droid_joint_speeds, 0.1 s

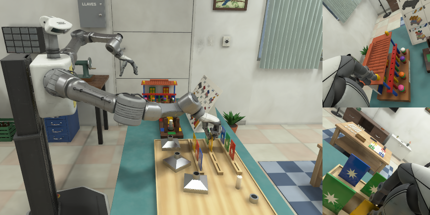R joints 59 70 -72 95 41 -54 75, 754 -429 97, 10 -3 -99, 95 -29 11, 0, tips 17 41 135, 26 57 136, 7 57 136, -11 44 71. L joints 92 96 -77 125 -104 73 -111, 511 332 266, 0 0 -100, -97 -26 0, 104, tips 9 10 133, 25 -112 135, 6 -113 135, -11 -113 131. Torso joints 696. Base. Camera 153 -1310 649, 33 87 -36, 94 -34 1

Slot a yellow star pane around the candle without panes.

[0.00, 0.00, 0.00, 0.00, 0.00, 0.00, 0.00, 1.00, 0.010, 0.042, -0.021, -0.010, -0.022, -0.003, -0.009, -0.023, -0.010, 0.000, 0.000, 0.000, 0.00, 0.00, 0.00, 0.00, 0.00, 0.00, 0.00, 0.00, 0.000, 0.000, 0.000, 0.000, 0.000, 0.000, 0.000, 0.000, 0.000, 0.000, 0.000, 0.000, 0.000, 0.000, 0.000, 0.00]
